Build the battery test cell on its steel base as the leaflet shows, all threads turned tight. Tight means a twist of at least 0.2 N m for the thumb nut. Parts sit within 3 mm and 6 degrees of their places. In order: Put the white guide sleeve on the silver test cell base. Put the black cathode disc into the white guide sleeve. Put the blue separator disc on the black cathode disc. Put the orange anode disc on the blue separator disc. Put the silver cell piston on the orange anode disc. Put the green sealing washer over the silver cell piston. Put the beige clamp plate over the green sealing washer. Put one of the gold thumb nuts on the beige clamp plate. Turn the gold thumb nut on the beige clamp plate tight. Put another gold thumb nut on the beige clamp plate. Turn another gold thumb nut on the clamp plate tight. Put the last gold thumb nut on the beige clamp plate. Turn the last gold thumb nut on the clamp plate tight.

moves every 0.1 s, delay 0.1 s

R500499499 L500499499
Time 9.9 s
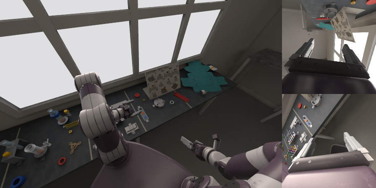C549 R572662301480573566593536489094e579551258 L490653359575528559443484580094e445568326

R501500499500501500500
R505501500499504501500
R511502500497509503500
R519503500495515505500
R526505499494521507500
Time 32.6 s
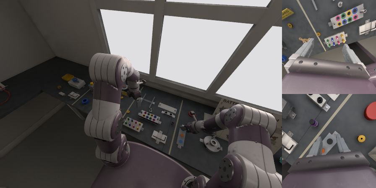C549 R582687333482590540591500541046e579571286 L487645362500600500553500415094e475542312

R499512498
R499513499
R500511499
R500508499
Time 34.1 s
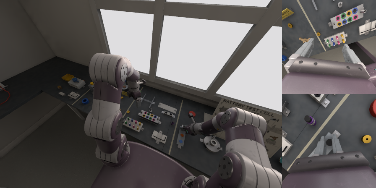C549 R581694333482590540591500541023e580577287 L487645362500600500553500415094e475542312

R500499499
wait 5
R500500498
hold
R500499499
hold
R500498499
R500493499
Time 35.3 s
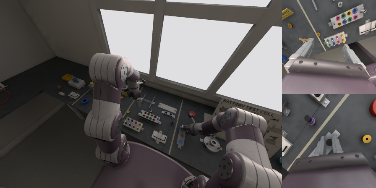C549 R582694333482590540591500541023e580577287 L487645362500600500553500415094e475542312

R500485499500501500500
R503474497500504500500
R509467494500507500500
R520466488500509500500
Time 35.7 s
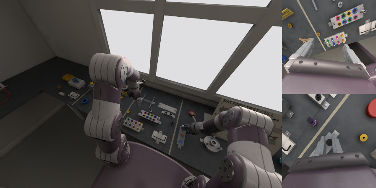C549 R582688332483590540592500539023e579572285 L487645362500600500553500415094e475542312

R530470482500511500500
R538478477500510500500
R542487475500509500500
R544493474500508500500
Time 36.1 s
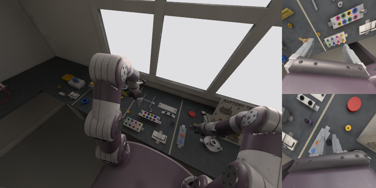C549 R594676326489590543597500525023e582561277 L487645362500600500553500415094e475542312

R545496473500507499500
R545499473500507499500
R544501473500508499500
R540506476499509500500
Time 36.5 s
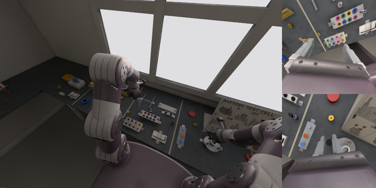C549 R612674316494589545599499515023e592560269 L487645362500600500553500415094e475542312

R534511480499509500500
R522514487500508499500
R510515493500506499500
R503513498
